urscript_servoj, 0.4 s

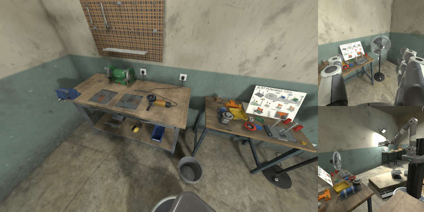R joints 68 -4 0 143 96 75 -69, 438 -349 486, 96 -26 -7, -27 -96 -10, 152, tips 0 -92 176, 30 90 178, 0 90 178, -30 90 178. Torso joints 820. Base. Head 39 43. Camera 5 208 874, 57 45 -69, 62 -78 0
servoj([1.1837, -0.0771, -0.0057, 2.4978, 1.6763, 1.3026, -1.2034])
rq_move(0)
set_thumb([0.000, -0.092, 0.176])
set_index([0.030, 0.090, 0.178])
set_middle([0.000, 0.090, 0.178])
set_ring([-0.030, 0.090, 0.178])
set_torso([0.820])
set_base([0.000, 0.000, 0.0000])
set_head([0.6748, 0.7572])

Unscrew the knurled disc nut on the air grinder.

servoj([1.1816, -0.0702, -0.0037, 2.4928, 1.6792, 1.2988, -1.2048])
set_base([0.014, 0.000, 0.0216])
